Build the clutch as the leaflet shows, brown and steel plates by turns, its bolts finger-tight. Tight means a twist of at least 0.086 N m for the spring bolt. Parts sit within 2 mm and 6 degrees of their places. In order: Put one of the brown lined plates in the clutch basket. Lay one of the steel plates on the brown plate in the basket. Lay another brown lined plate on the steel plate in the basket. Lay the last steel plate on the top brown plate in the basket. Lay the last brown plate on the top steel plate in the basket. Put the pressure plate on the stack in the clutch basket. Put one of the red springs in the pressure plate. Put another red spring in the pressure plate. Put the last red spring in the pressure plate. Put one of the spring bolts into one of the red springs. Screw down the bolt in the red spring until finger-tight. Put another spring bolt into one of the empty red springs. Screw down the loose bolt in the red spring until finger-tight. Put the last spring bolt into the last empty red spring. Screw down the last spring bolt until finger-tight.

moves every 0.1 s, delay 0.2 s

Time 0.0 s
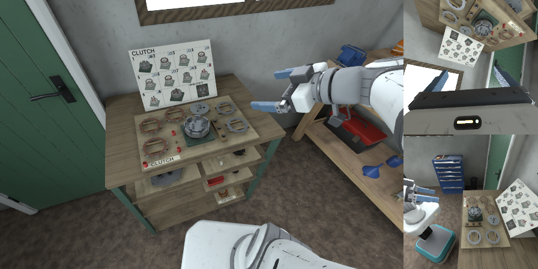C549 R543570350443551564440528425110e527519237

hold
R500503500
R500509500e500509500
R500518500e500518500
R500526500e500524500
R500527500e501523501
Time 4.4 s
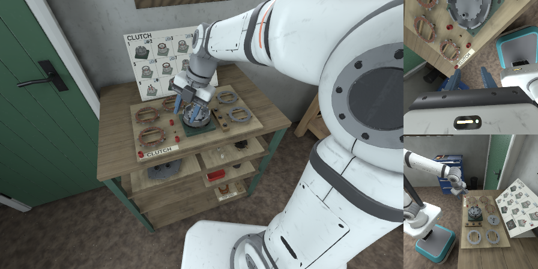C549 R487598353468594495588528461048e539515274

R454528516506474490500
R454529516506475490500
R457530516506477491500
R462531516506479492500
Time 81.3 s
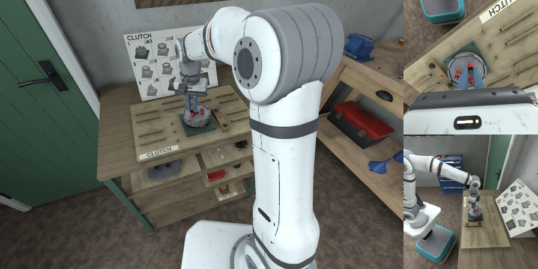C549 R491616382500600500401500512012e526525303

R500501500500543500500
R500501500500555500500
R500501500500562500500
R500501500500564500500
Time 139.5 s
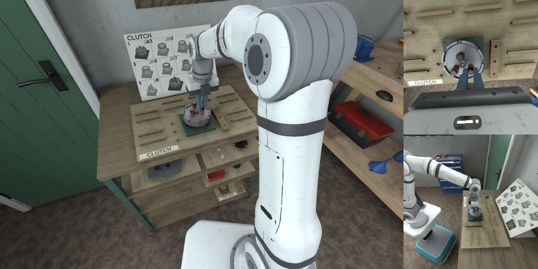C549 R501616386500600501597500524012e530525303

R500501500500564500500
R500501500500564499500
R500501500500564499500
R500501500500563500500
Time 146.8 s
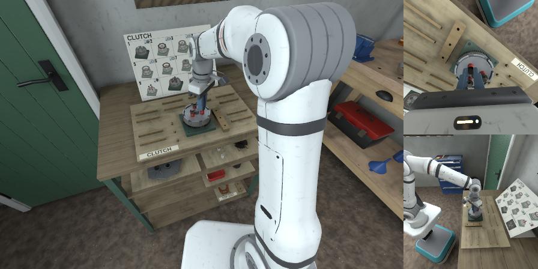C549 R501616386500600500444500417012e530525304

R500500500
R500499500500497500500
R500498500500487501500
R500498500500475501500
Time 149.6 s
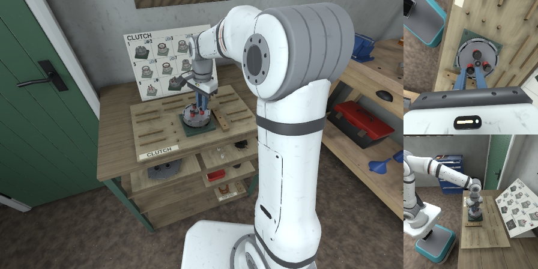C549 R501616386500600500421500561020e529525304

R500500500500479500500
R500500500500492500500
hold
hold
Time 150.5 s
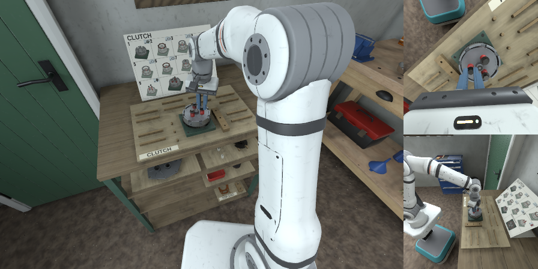C549 R501616386500600500403500524012e529525304

R500500500500562500500
R500500500500563500500
R500500500500563500500
R499500500500564500500
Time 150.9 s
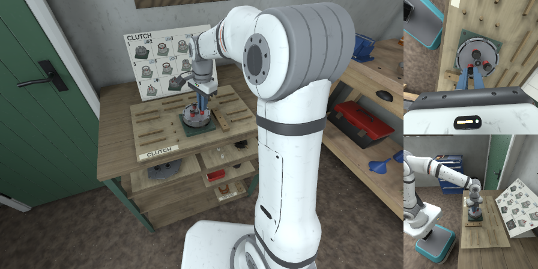C549 R501616386500600500441500581012e529525304

R499500500500564500500
R499500500500564500500
R499500500500563500500
R500500500500563500500
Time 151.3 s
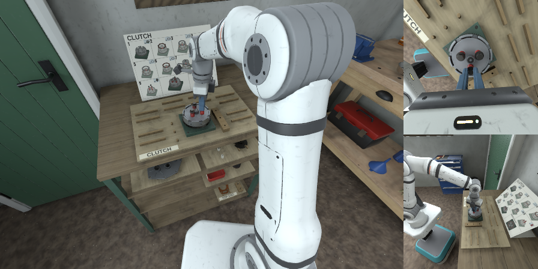C549 R501616386500600500524500597012e529525304

R500500501500563500500
R500500501500564500500
R500500501500564500500
R500500501500564500500
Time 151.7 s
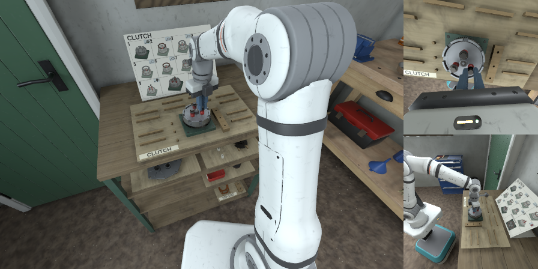C549 R501616386500600500589500545012e530525304

R500500501500563500500
R500500501499563500500
R500500501499564500500
R500500501500564499500
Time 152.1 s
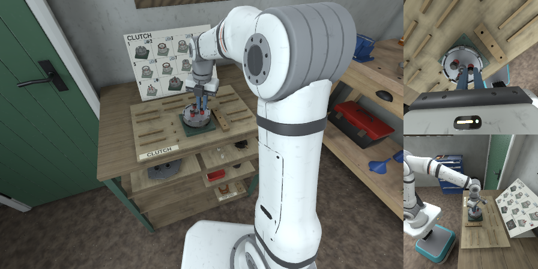C549 R501616386500600501592500460012e530525304

R500500501500564499500
R500500500500563499500
R500500500500563500500
R500500500500562500500
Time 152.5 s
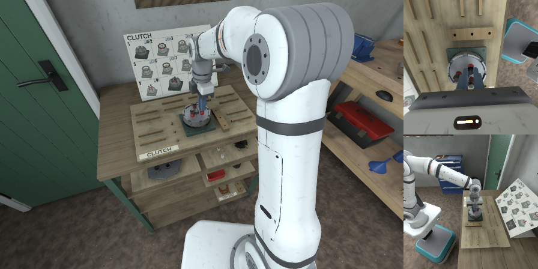C549 R501616386500600500528500404012e529525304

R500500500500552500500
R500500500500538500510
R500500500500521499508
hold
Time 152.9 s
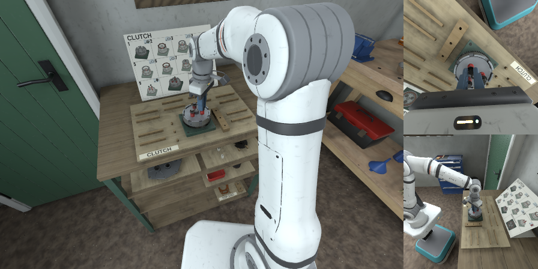C549 R501616386500600500449500414012e529525304

hold
R500499500500497500500
R500498500500481501500
R500498500500463501500
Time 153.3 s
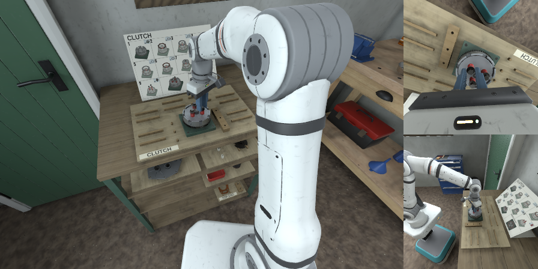C549 R501616386501600500434500425020e529525304

R500498500500448500500
R500499500500441500500
R500499500500437500500
R501500500500436501500
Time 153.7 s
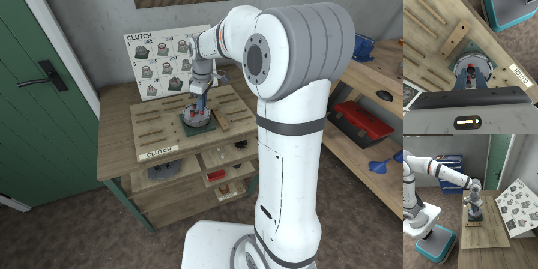C549 R501616386500600500471500404020e529525304

R500500500500436501500
R500500500500436500500
R500500500500436500500
R500500499500436500500
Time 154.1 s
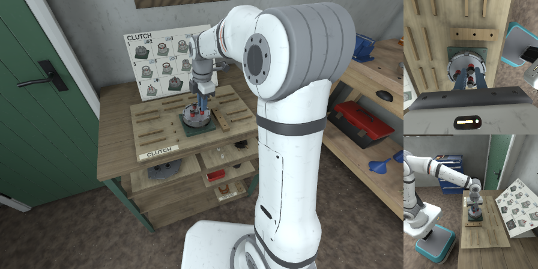C549 R501616386500600500555500416020e530525304

R500500500500436501500
R500499500500435500500
R500499500500436500500
R500500500500436500500
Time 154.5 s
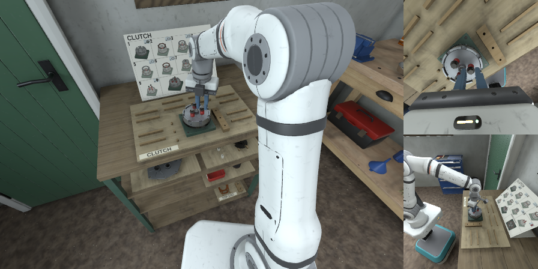C549 R501616386500600500599500489020e529525304

R500500500500436501500
R500500500500436500500
R500501499500436500500
R500502499500437500500
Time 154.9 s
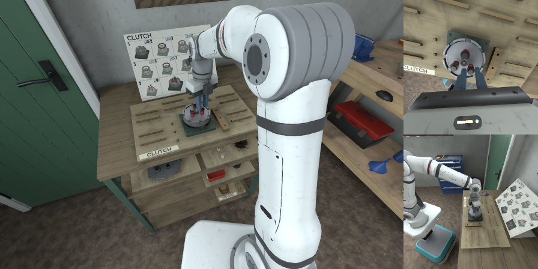C549 R501616386500600500572500570020e529525304

R500502500500442501500
R500500500500450500480
R500499500500469500500
R500499500500487500500
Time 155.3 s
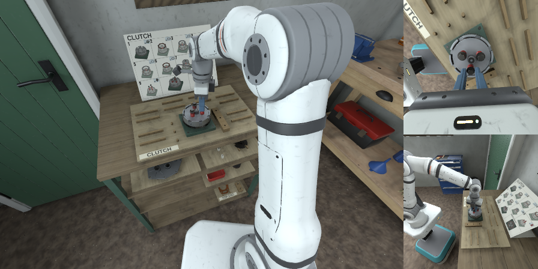C549 R501616386500600500495500600020e529525304

hold
hold
hold
hold
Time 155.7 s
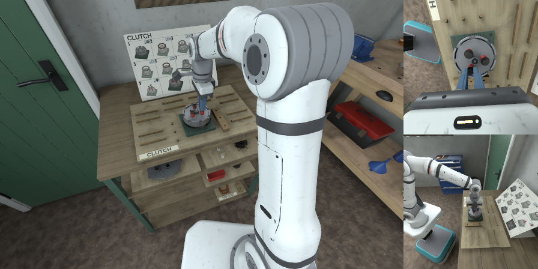C549 R501616386500600500468500595012e529525304

hold
R500500500501512500500
R500500500501525500500
R500500500500542500500
R500500500500553500500
R500500500500560500500
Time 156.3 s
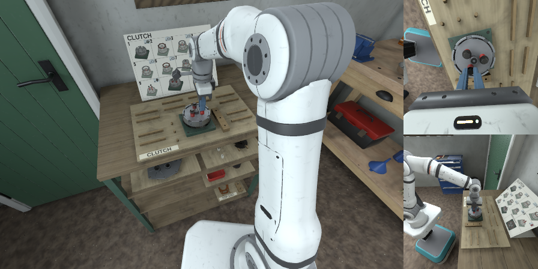C549 R501616386500600500477500597012e529525304

R500500500500561500500
R500500500500562500500
R500500500500562500500
R500500500499562500500
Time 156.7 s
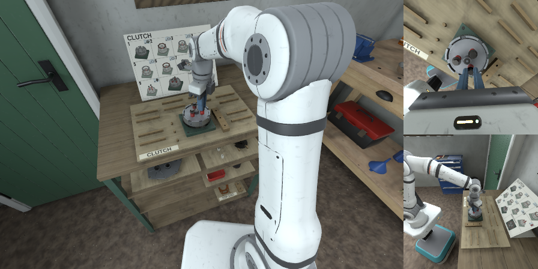C549 R501616386500600501556500583012e529525304

R500500500499561500500
R500500500500561500500
R500500500500561500500
R500500500500562500500
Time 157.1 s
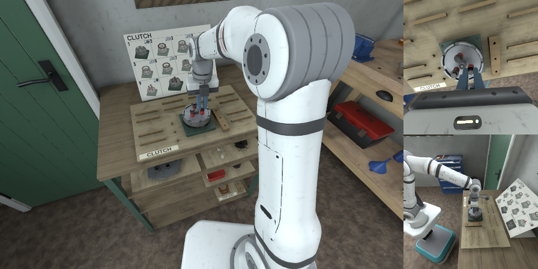C549 R501616386500600500599500512012e529525304

R500500500500562500500
R500500500500562500500
R500500500500561499500
R500500500500561499500
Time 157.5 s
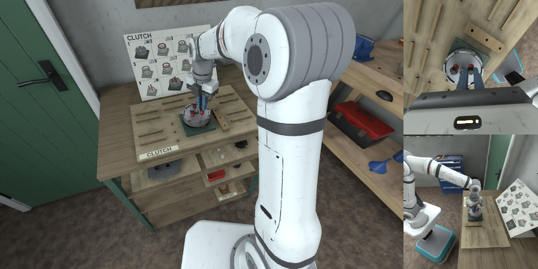C549 R501616386500600500575500434012e529525304

R499500500500560500500
R499500500500550500500
R500500500500538500500
R500500500500522500500
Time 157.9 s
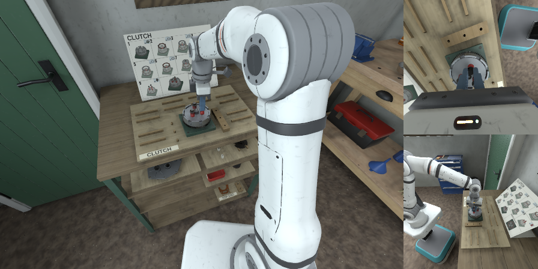C549 R501616386501600500512500401012e529525304

hold
hold
hold
R500500500500500500510
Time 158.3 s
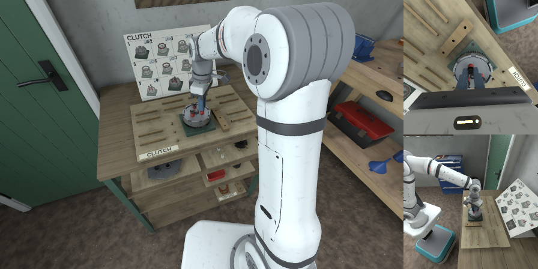C549 R501616386500600500467500405013e529525304

R500500500500500500508
hold
hold
R500500500
hold
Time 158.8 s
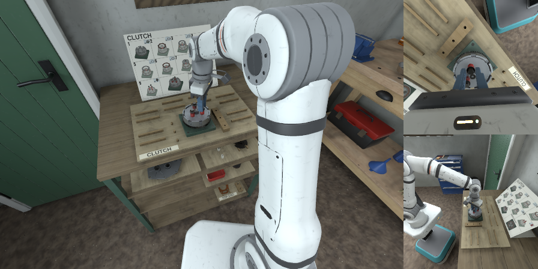C549 R501616386500600500467500405021e529525304

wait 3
R500490500
R500480500500498500500
R500469498502490501500
R499467496503480501540
R499474494505470501540
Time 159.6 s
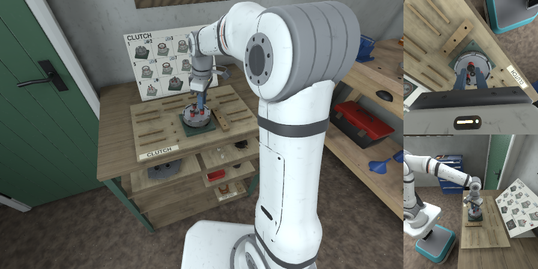C549 R501611386500600500469500405021e530524303

R499484494506463500540
R499491494507460500540
R499491494508459499540
R499491494508460498540
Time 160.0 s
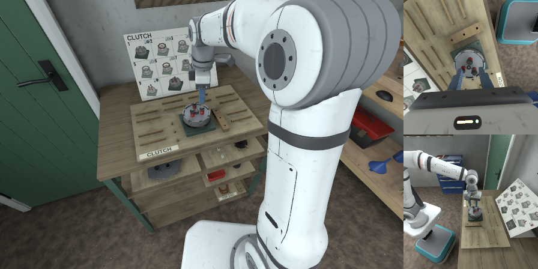C549 R501602383498600507511507401042e532521296

R499490494509460497540
R499491493509460496540
R499491493509460495536
R499491493509460494500
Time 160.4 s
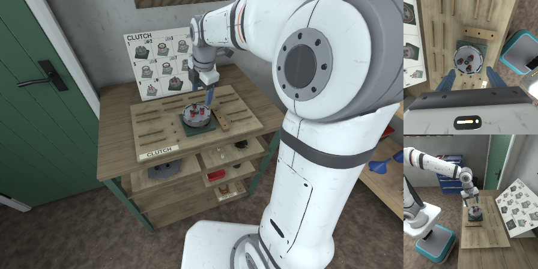C549 R500599381494599515557516419074e534519288

R499491494509460493500
R499490493510460493500
R499490493510461492500
R499491494510463491500
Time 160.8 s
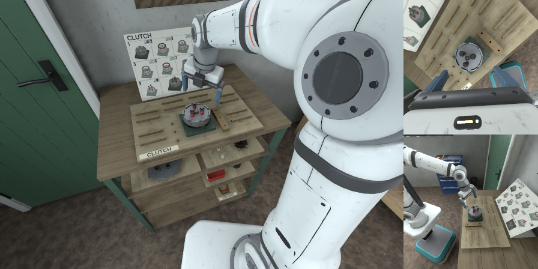C549 R500595378491596525594517470110e536517281

R499492494510465491500
R499493495508471492500
R500494496506479494500
R500497498504488496500
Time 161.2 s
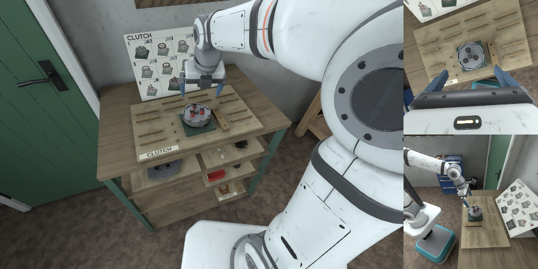C549 R500592376487594533598506521110e539515273

hold
hold
R500499500500500500500
hold
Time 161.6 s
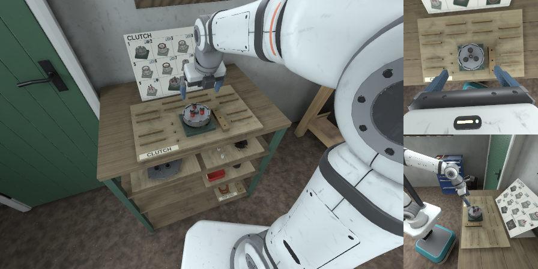C549 R500591375487593535593500536110e540515270

R500500500
hold
hold
hold
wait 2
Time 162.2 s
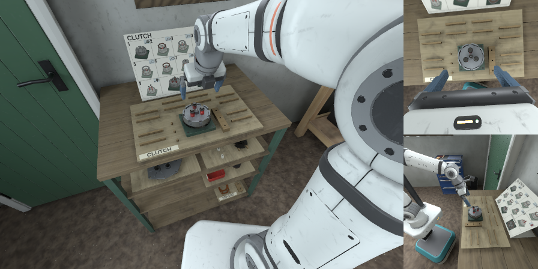C549 R500591375487593535593500536110e540515270

hold
hold
hold
hold
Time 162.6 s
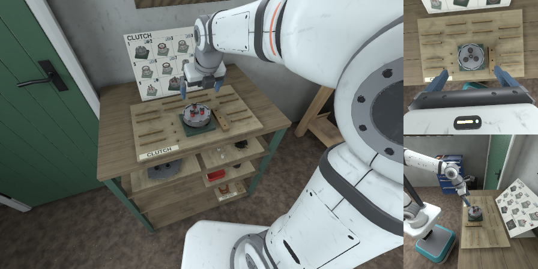C549 R500591375487593535593500536110e540515270

hold
hold
hold
hold
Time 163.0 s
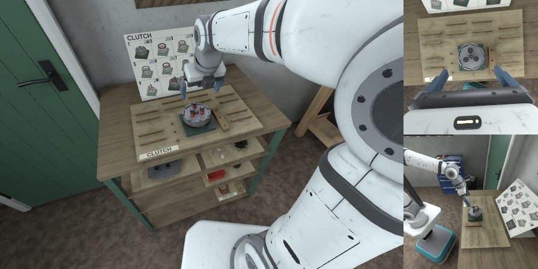C549 R500591375487593535593500536110e540515270

done
